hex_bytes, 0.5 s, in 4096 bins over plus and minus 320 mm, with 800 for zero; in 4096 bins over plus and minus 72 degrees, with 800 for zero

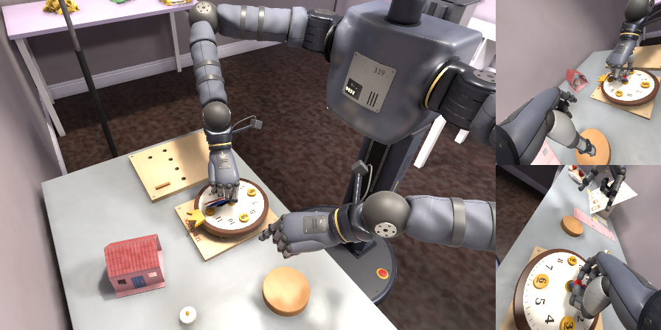R -37 664 594, -1 100 -1, 22 0 -98, 4, tips 19 33 106, 18 59 108, 7 45 63, -10 43 56, -22 42 50. L 93 570 391, -15 96 23, 99 16 -4, 65, tips 15 7 124, 15 -102 125, 6 -44 74, -10 -40 66, -22 -39 59. Base. Camera 726, 1 68 74, 100 -1 0

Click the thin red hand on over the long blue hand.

8058077E37FD805742FFF800800800800800800800800800800800800800800800800800800800800800514800800800800800800800800800800800800800800800800800800
